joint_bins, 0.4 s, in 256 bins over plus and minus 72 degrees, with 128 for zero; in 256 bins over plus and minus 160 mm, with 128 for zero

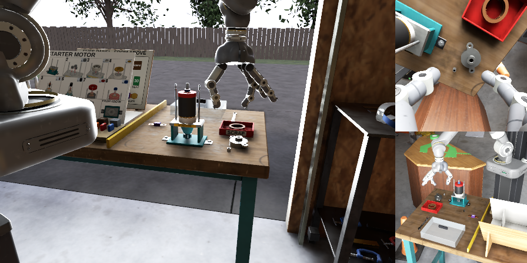R joints 29 27 10 103 -22 60 12, 560 -189 144, -1 1 -100, 71 -70 -1, 68, tips 0 -47 176, 30 125 157, 0 44 178, -30 124 157. Torso joints 787. Base. Camera -167 -529 329, 79 50 -34, 54 -84 1

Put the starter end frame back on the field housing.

127 141 123 125 132 115 142 115 128 128 128 128 128 128 128 128 128 128 128 128 128 128 128 128
